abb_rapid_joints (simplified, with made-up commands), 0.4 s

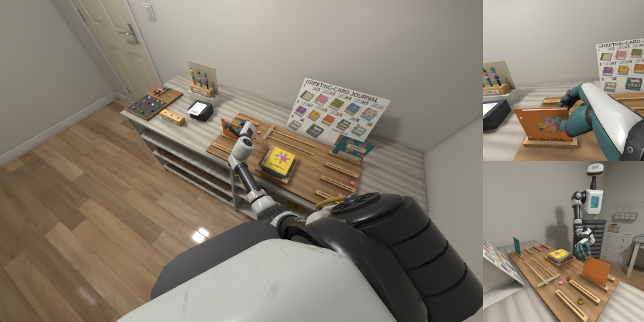R joints 14 0 74 -57 -35 113, 618 -285 144, 77 9 -64, 33 -90 27, 16, tips 15 33 124, 24 64 125, 6 64 125, -10 41 65, -21 39 59. Torso joints 441. Base. Head -25 55. Camera 57 -34 733, 52 -24 -82, -42 -91 0
MoveAbsJ [14.4,-0.4,73.5,-56.9,-34.7,112.7], v10, fine, tool0;
g_MoveTo 16.3;
Set_thumb [15.5,32.8,123.6];
Set_index [23.5,64.3,125.0];
Set_middle [6.1,63.9,124.7];
Set_ring [-9.9,40.7,65.1];
Set_little [-21.2,39.2,59.2];
Set_torso [441.2];
Set_base [0.0,0.0,0.0];
Set_head [-25.1,55.0];

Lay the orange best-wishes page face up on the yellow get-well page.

MoveAbsJ [15.0,-1.4,70.6,-60.9,-33.6,116.6], v40, fine, tool0;
g_MoveTo 20.3;
Set_thumb [14.6,29.2,124.3];
Set_index [23.5,64.1,125.9];
Set_middle [6.1,65.2,125.5];
Set_ring [-9.9,40.6,65.8];
Set_little [-20.7,39.2,59.2];
Set_base [0.0,0.3,0.0];
